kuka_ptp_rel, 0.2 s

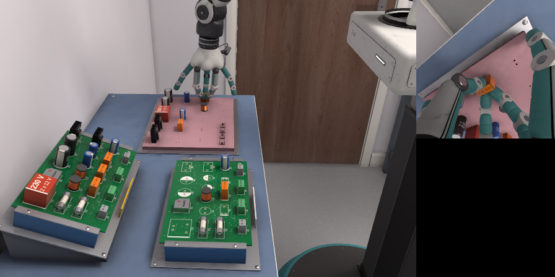R joints 30 49 104 6 24 -125, 525 -253 30, 8 0 -100, 0 100 0, 10, tips 0 -13 146, 90 -29 145, 7 11 146, -7 11 146, -93 -30 144. Torso joints 816. Base. Camera 455 846 516, 5 -86 -51, -100 -5 -1

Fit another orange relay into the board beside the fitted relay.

PTP_REL {A1 -0.85, A2 -3.33, A3 2.42, A4 -0.02, A5 1.04, A6 -1.57}
GRIP(0.0)
SET_little({little_x -1.2, little_y -0.1, little_z -1.2})
